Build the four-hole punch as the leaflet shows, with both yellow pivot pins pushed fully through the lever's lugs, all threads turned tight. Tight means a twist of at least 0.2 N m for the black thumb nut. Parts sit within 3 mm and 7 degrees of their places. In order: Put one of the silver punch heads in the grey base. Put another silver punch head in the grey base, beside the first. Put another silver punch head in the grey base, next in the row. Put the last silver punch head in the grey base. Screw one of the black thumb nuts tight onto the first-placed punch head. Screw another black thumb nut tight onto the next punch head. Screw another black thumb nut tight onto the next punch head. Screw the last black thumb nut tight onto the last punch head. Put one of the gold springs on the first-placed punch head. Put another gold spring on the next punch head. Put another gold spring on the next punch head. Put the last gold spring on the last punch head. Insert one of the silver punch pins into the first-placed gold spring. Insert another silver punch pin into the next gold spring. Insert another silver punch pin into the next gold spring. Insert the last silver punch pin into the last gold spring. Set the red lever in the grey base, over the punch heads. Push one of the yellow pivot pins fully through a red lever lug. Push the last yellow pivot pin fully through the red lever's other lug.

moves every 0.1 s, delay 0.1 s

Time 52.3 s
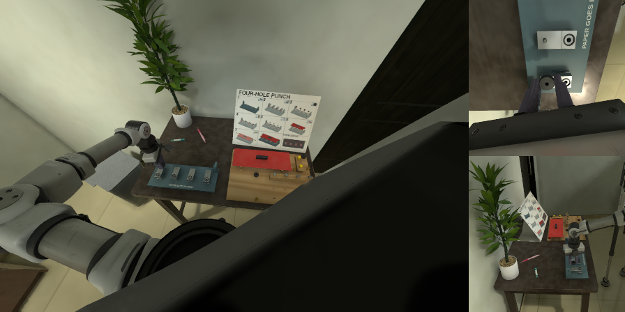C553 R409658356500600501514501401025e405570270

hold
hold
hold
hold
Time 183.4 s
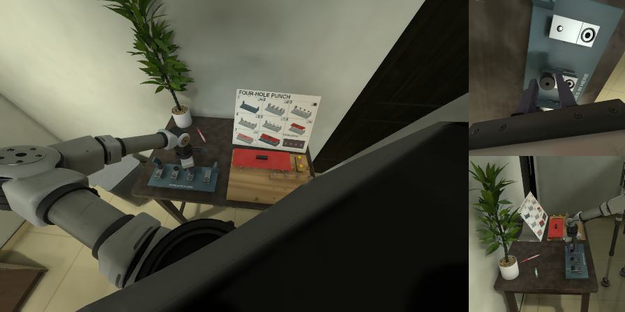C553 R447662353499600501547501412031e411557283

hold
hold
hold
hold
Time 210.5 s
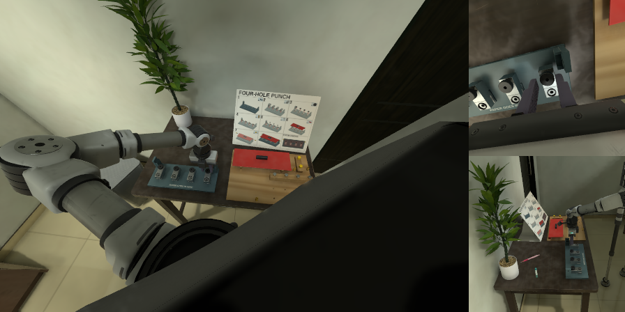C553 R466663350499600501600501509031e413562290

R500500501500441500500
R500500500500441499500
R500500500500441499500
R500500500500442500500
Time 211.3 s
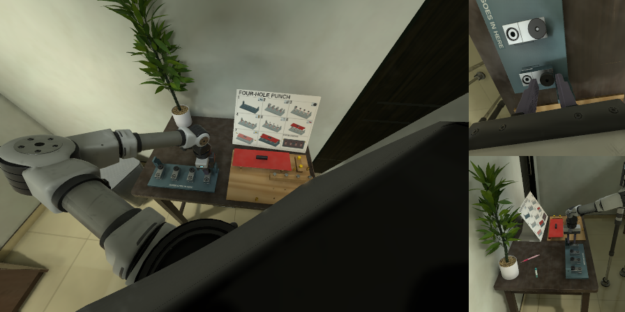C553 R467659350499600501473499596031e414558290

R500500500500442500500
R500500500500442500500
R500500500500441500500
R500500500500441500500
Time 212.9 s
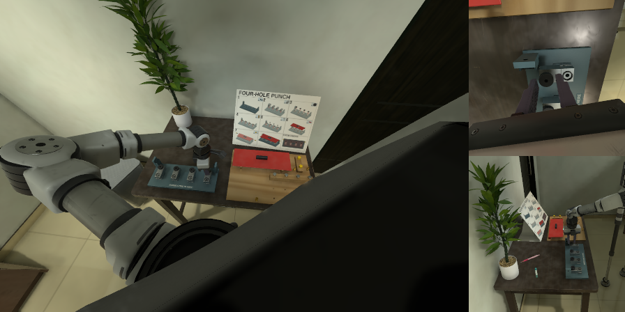C553 R467661350500600501523501403031e414560290

hold
hold
hold
hold
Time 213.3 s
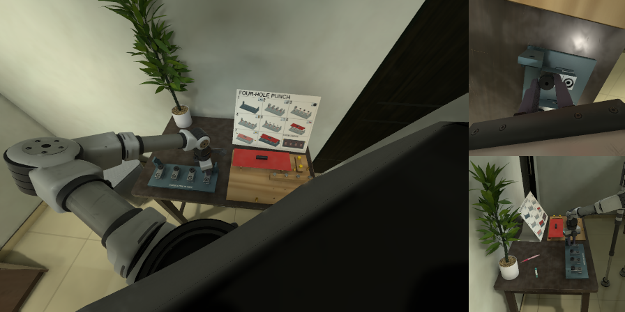C553 R467662350500600501533501406025e414560291

R500500500500506500500
R500500500500521500500
R500500500500538500500
R500500500500552500500
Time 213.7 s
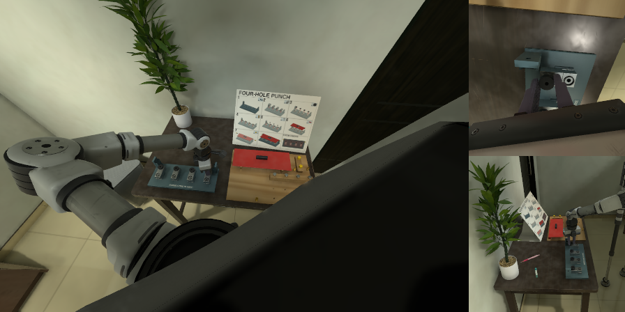C553 R467662351500600501497501400025e414560291

R500500499500559501500
R500500499500563501500
R500500499500564500500
R500500499499564500500
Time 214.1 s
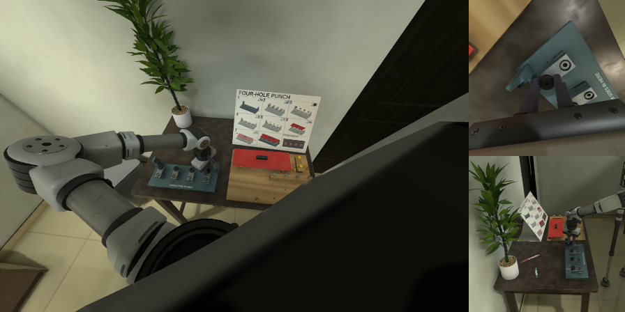C553 R467662351500600501421500438025e414559291

R500500499500563500500
R500500499500563500500
R500500499500564501500
R500500499500564501500
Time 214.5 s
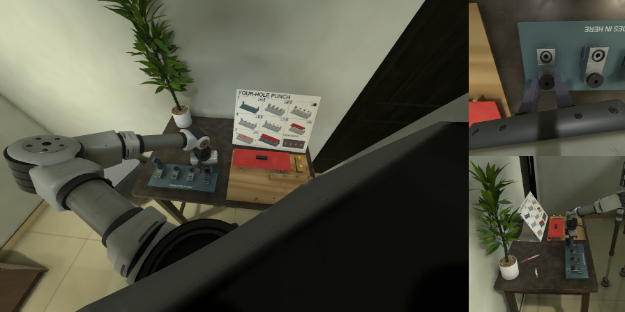C553 R467662351500600501403499522025e414559291

R500500499500564501500
R499500499499564501500
R499500499500564501500
R499500499500563500500
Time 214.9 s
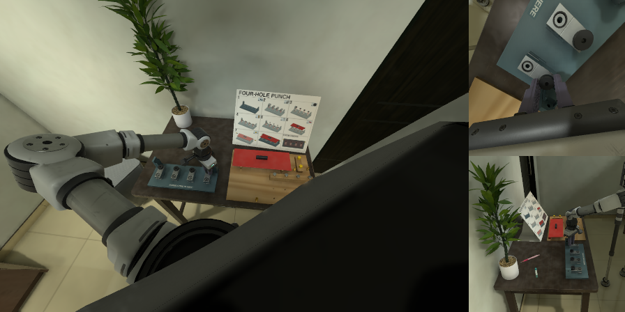C553 R467662351500600501447499585025e415559291

R499500499500563500500
R499500499500564501500
R499500499500564501500
R499500499500564501500
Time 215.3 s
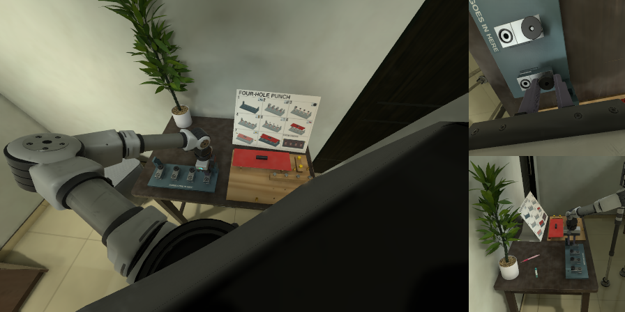C553 R467662350500600501543499590025e415558292

R499500500500563500500
R499500500500563500500
R499500500500564500500
R499500500500564500500
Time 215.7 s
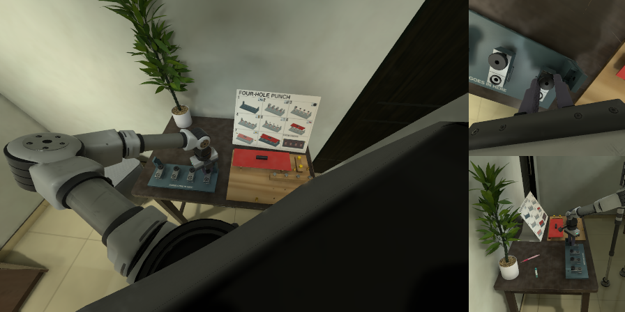C553 R467662350500600501597500523025e415558292

R499500500500560501500
R499500500501553500500
R500500500500540500500
R500500500500521500500
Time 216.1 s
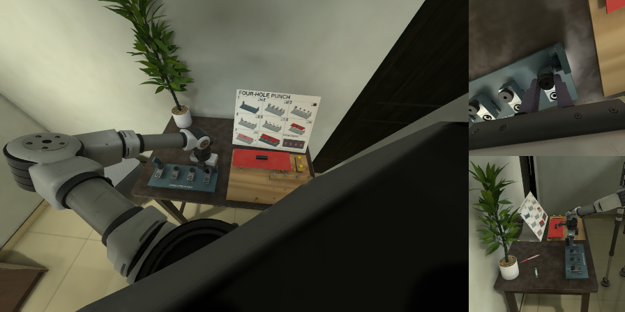C553 R467662350500600501593500462025e415558292

R500500500500507500500
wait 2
R500500500500500500510
R500500500500500500506
hold
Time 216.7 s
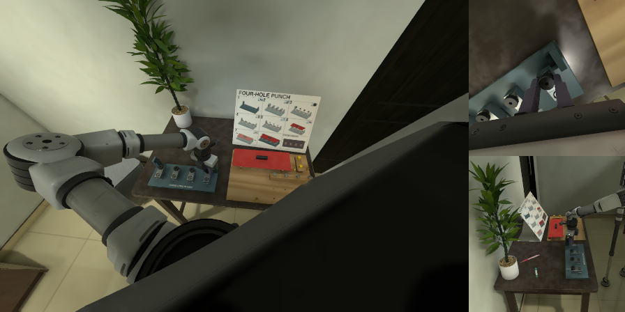C553 R467662350500600501590500457025e415558292

hold
hold
hold
R500497500500494500500
R500491500500480500500
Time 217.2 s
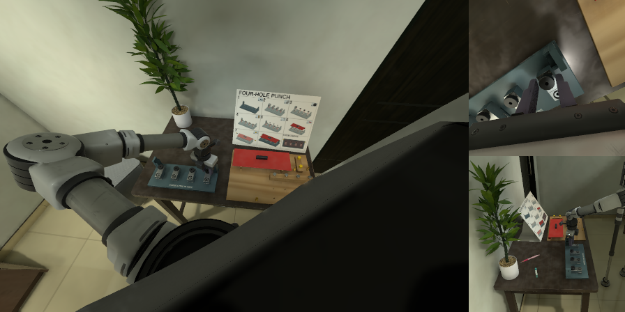C553 R467662350500600501591500459031e415558291

R500488500500464500500
R500492500500452500500
R500497500500445500500
R500500500500442500500
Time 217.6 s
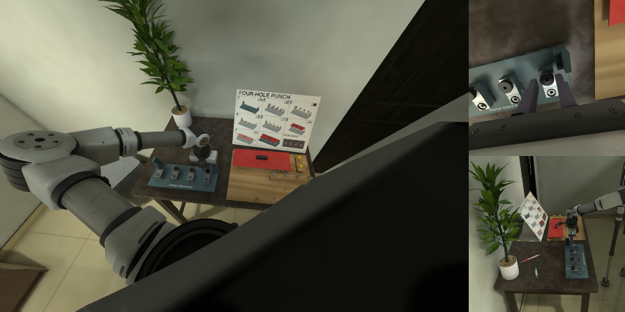C553 R467659350500600501600500509031e415556291

R500500500500442500500
R500500500500442500500
R500500500500441500500
R500500500500441500500
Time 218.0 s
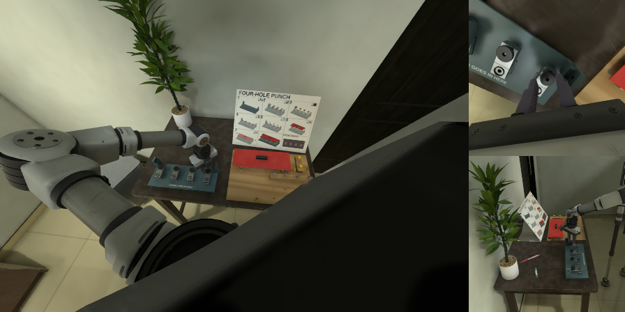C553 R467659350499600501562500579031e415555291

R500500500500441500500
R500500500500441500500
R500500500500441500500
R500500500500442500500
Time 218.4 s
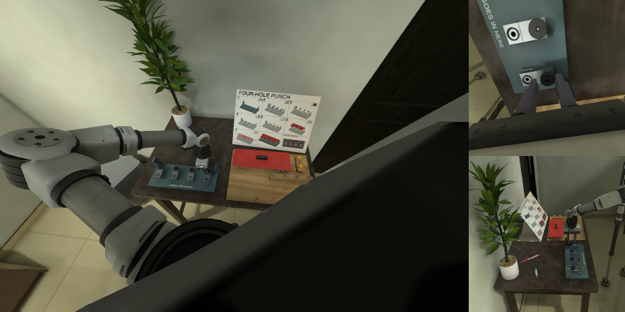C553 R467659350499600501483499599031e416555291

R500500500500442500500
R500500500500441500500
R500500500500441500500
R500500500500441500500
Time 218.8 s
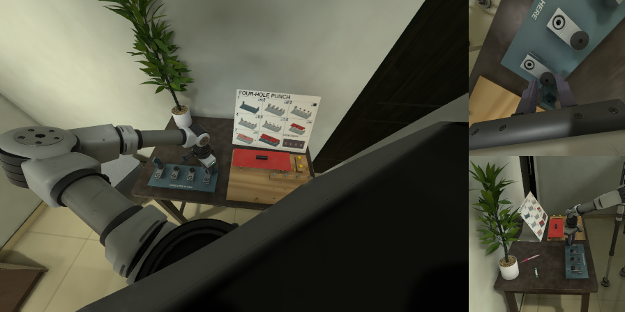C553 R467659350499600500416499555031e416554292

R500500500500441500500
R500500500500442500500
R500500500500442500500
R500500500500441500500
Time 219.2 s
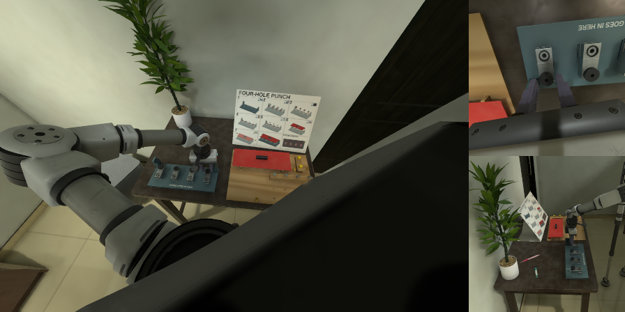C553 R467659350500600500403500476031e416553292

R500500500500441500500
R500500500500441500500e504493503
R500500500500442501500
R500500500500442501500
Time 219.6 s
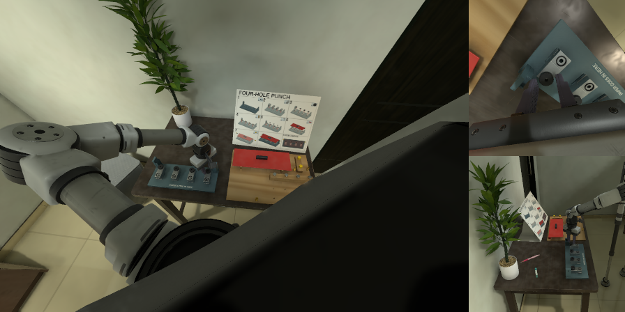C553 R467659350500600501452500412031e418551293

R501503499500444500500
R500509500500451500500
R500512500500463500486
R500508500500480500500
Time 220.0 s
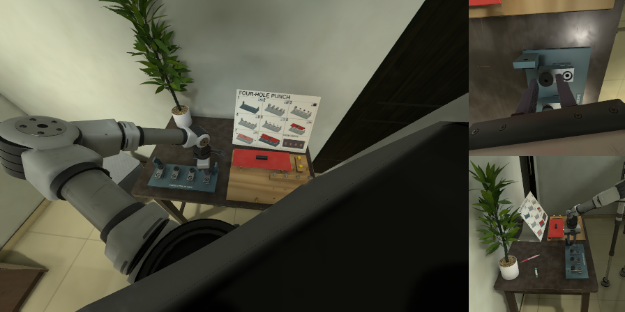C553 R467662350499600501527501404031e418551294

hold
hold
hold
hold
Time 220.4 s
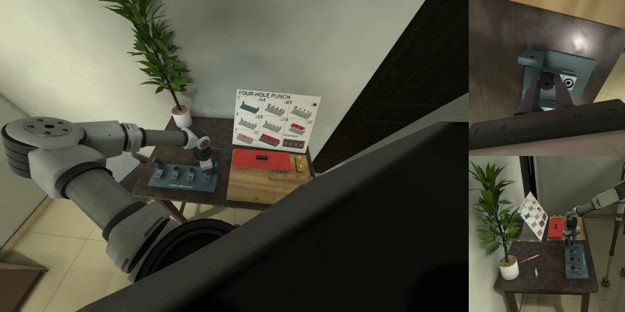C553 R467662350499600501533501406025e418552294

R500500499500506500500
R500500499500521500490
R500500499500538500500
R500500499500552500500
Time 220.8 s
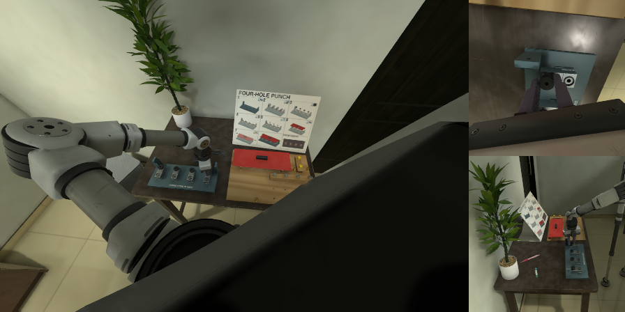C553 R467663351499600501507501400025e418552294

R500500499500560500500
R500500499500564500500
R500500499500565500500
R500500499500565500500
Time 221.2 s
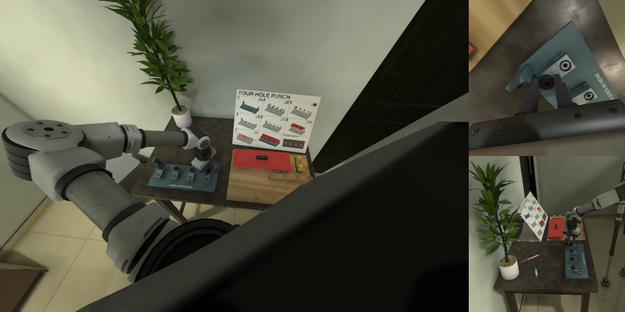C553 R467663351499600501429500429025e418553294

R500500499500565500500
R500500499500564500500
R500500499500564500500
R500500499500565500500
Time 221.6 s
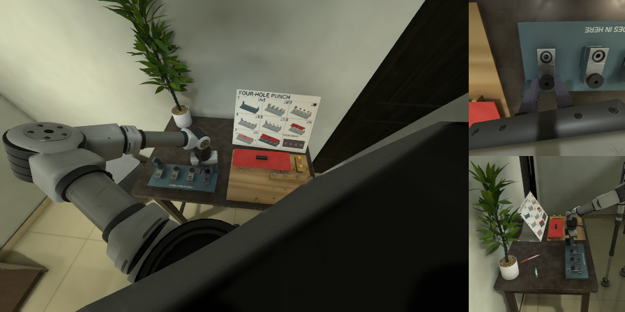C553 R467663351499600501402499521025e417554294

R499500499500565500500
R499500499500565500500
R499500499500564500500
R499500499500564500500
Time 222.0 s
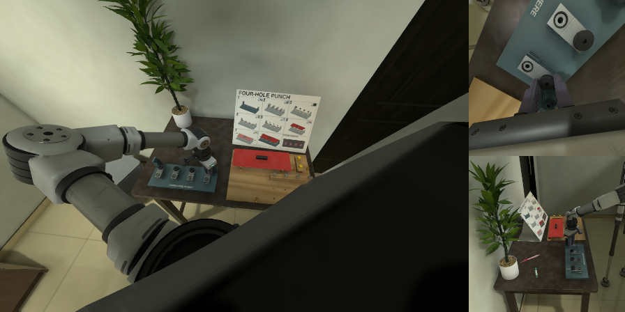C553 R467663351500600501446499584025e416555293

R499500499500564500500
R499500499500565501500
R499500499500565501500
R499500499500565500500
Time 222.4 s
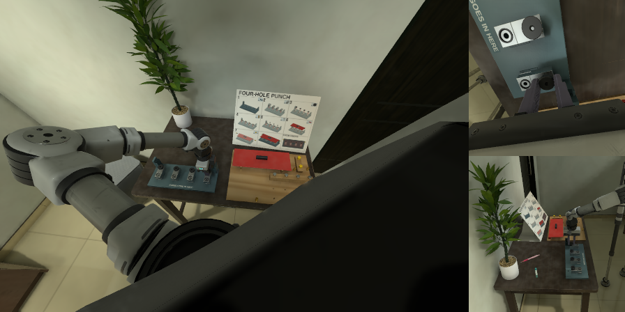C553 R467663350500600501532499595025e416556293

R499500500500564500500
R499500500500563501500
R499500500500563500500
R499500500500564500500
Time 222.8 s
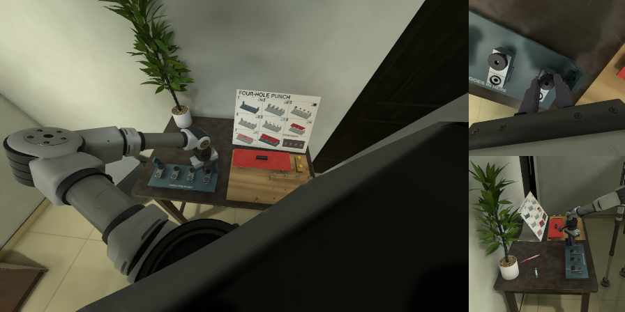C553 R467663350500600501594500535025e416556293

R499500500500561500500
R499500500500553500500
R499500500500539500500
R500500500500521500500
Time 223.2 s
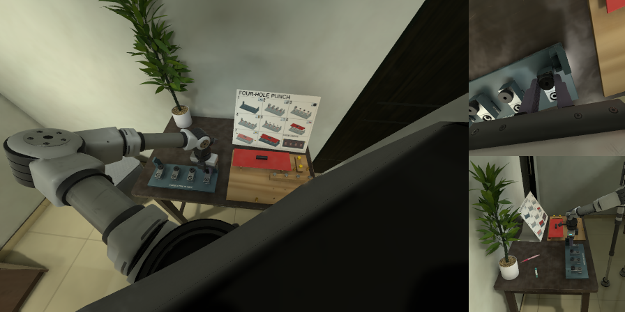C553 R467663350500600500591500459025e416557293

hold
hold
R500500500500500500510
R500500500500500500506
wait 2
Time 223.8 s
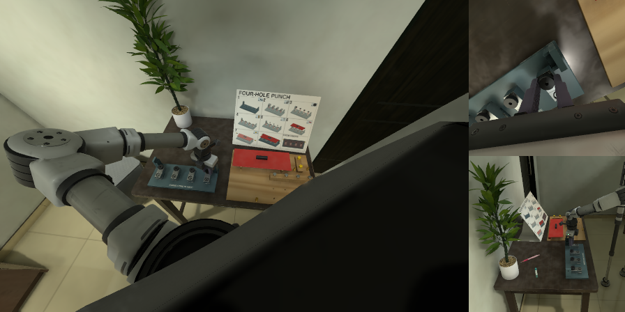C553 R467663350500600500590500457029e416557293

hold
hold
R500499500500499500500
R500494500500488500500
R500488500500472500500
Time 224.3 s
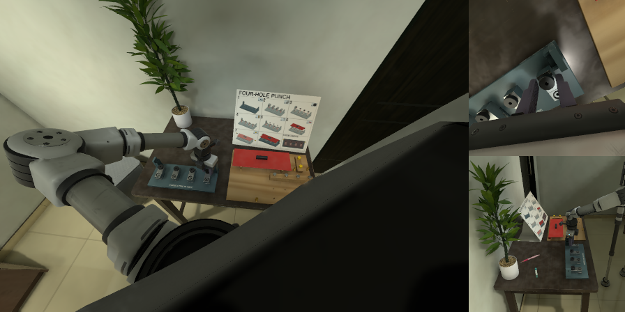C553 R467661350500600500594500467031e416556292

R500489500500457500500
R500494500500448500500
R500499500500443500500
R500500500500442500500
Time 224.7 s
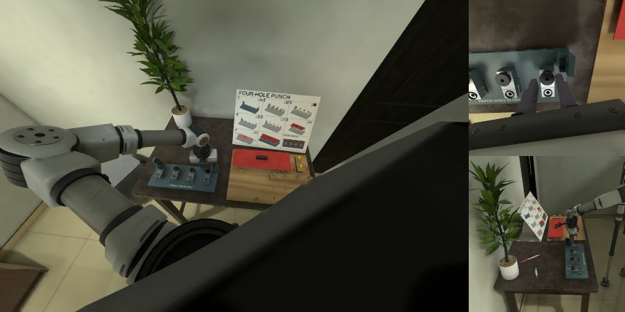C553 R466663350500600501592500538031e415558291

R500501500500442500500e503494502
R500500500500441500500
R500500500500441500500
R500500500500441500500
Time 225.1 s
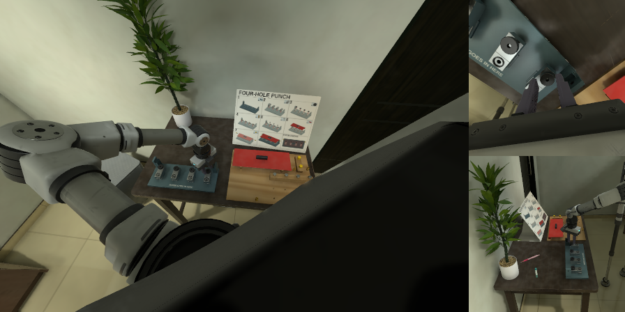C553 R467659350499600501544499590031e417551292

R500500500500441500500
R500500500500441500500
R500500500500442500500
R500500500500442500500e495508496
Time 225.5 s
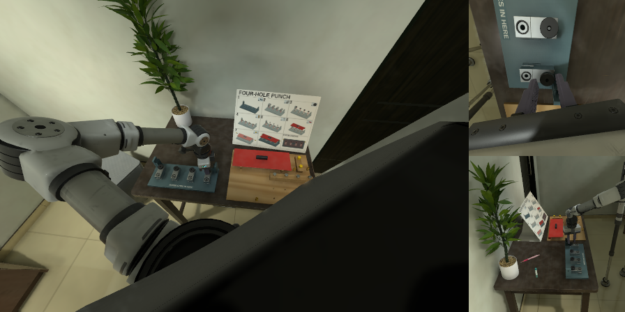C553 R467659350499600501455499589031e418550293

R500500500500441500500e493512495
R500500500500441500500
R500500500500441500500
R501500500500442500500
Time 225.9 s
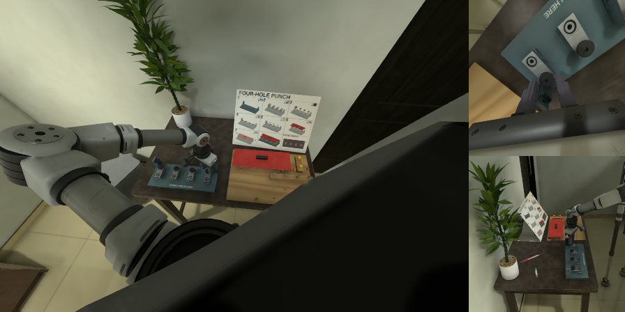C553 R467659350499600500404499527031e416553292

R500500500500442500500
R500500500500441500500
R500500500500441500500
R500500500500441500500
